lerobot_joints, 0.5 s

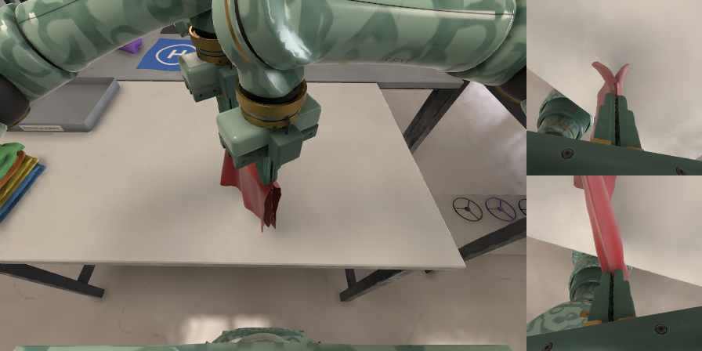R joints 105 15 -81 115 140 -120 112, 362 -7 238, 1 1 -100, 49 -87 0, 2. L joints 98 20 -74 95 140 -134 -26, 479 58 241, 0 0 -100, 49 -87 0, 2. Torso joints 290. Base. Head 0 54. Camera 159 0 516, 59 0 -81, 0 -100 0
{"right_j1.pos": 104.9, "right_j2.pos": 14.8, "right_j3.pos": -80.6, "right_j4.pos": 114.6, "right_j5.pos": 139.8, "right_j6.pos": -120.1, "right_j7.pos": 112.4, "right_grip.pos": 2, "left_j1.pos": 98.2, "left_j2.pos": 19.5, "left_j3.pos": -73.8, "left_j4.pos": 95.3, "left_j5.pos": 139.9, "left_j6.pos": -133.7, "left_j7.pos": -25.7, "left_grip.pos": 2, "t1.pos": 290.1, "forward.pos": 0.0, "left.pos": 0.0, "turn_left.pos": 0.0, "pan.pos": -0.1, "tilt.pos": 54.0}

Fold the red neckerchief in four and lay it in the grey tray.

{"right_j1.pos": 104.1, "right_j2.pos": 17.9, "right_j3.pos": -75.9, "right_j4.pos": 113.4, "right_j5.pos": 145.7, "right_j6.pos": -127.9, "right_j7.pos": 98.1, "right_grip.pos": 1, "left_j1.pos": 104.2, "left_j2.pos": 22.1, "left_j3.pos": -77.4, "left_j4.pos": 97.1, "left_j5.pos": 143.1, "left_j6.pos": -129.9, "left_j7.pos": -12.4, "left_grip.pos": 0, "t1.pos": 288.0, "forward.pos": -0.1, "left.pos": 0.0, "turn_left.pos": 0.0, "pan.pos": -0.1, "tilt.pos": 54.0}
